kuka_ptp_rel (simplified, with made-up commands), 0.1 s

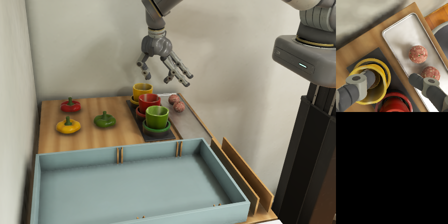R joints -18 67 -65 107 45 61 125, 485 -308 128, -12 -18 -98, -82 57 0, 52, tips 0 -39 176, 30 122 160, 0 37 178, -30 125 157. Torso joints 880. Camera 835 862 596, -29 -84 -45, -95 29 7

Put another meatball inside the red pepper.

PTP_REL {A1 1.80, A2 -2.05, A3 1.56, A4 3.71, A5 3.52, A6 -2.44, A7 -4.77}
GRIP(52.6)
